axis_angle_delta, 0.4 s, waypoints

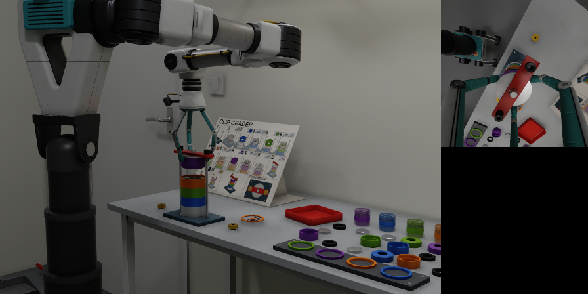R 486 -67 996, 0 -1 -100, 94 -33 0, 73, tips 0 -44 199, 35 20 199, -39 21 200. Base. Camera -1041 -951 1283, 88 45 -14, 46 -89 -1

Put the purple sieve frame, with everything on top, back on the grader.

position: 0.3 0.3 -0.7; gripper: 5.8; thumb: -0.1 1.6 -0.2; index: -1.4 -1.0 -0.3; middle: 2.1 -1.8 -0.5
